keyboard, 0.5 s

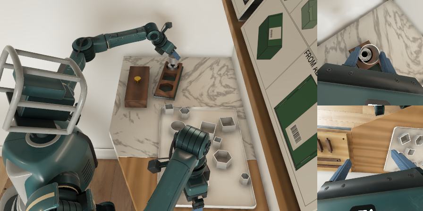R 75 739 501, 0 100 0, -27 0 96, 110. L 75 875 1402, 49 79 36, 61 -1 -80, 54. Base. Camera 986, 0 65 76, 100 0 0

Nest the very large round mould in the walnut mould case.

L> a2 f21 w9 q1 x9
